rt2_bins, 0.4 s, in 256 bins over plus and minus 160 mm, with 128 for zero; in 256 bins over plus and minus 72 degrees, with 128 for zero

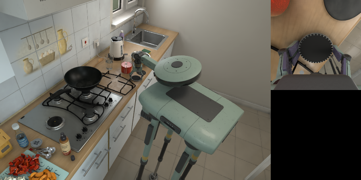R 673 -313 921, 0 0 -100, -67 -74 0, 92. Base. Camera -252 749 1934, 50 -59 -63, -70 -71 10

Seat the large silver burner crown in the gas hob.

0 128 130 142 128 128 128 81 128 128 128
